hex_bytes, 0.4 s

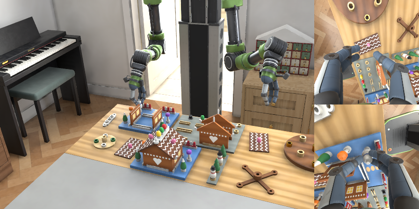R -156 873 1654, 3 100 -1, 56 -1 83, 12, tips 0 -15 144, 12 13 146, -12 16 146. L 441 746 1351, 5 98 -20, -65 -12 -75, 30, tips 0 24 145, 12 -23 146, -12 -24 147. Base. Camera 951, -3 48 88, 100 7 0

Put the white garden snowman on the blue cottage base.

8077F983A800800800FFF800800800800800800800800800800800800800800800C24800800800800800800800800800800800800
